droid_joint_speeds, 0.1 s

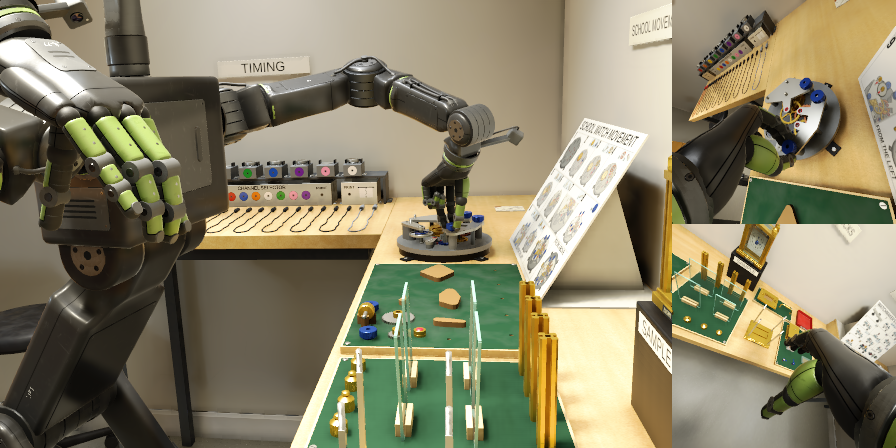R joints -17 79 59 116 86 -97 16, 350 -458 254, 0 0 -100, 100 0 0, 96, tips 15 -12 123, 21 106 124, 4 106 125, -13 107 122, -28 104 102. L joints 106 47 -120 87 92 -108 163, 453 381 69, 0 -1 -100, 61 -79 0, 18, tips 15 -29 125, 25 -62 126, 7 -62 126, -10 -40 66, -21 -39 59. Torso joints 430. Base. Camera 683 -835 344, -36 91 -21, 93 35 -5

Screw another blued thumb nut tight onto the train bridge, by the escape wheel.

[0.00, 0.00, 0.00, 0.00, 0.00, 0.00, 0.00, 0.00, 0.000, 0.000, 0.000, 0.000, 0.000, 0.000, 0.000, 0.000, 0.000, 0.000, 0.000, 0.000, 0.000, 0.000, 0.000, 0.17, 0.32, -0.06, 0.85, -0.81, 0.34, -1.00, 0.97, 0.010, -0.047, -0.009, 0.002, 0.023, -0.007, 0.000, 0.014, -0.007, 0.000, -0.001, -0.020, -0.009, -0.008, -0.014, 0.000, 0.000, 0.000, 0.00]
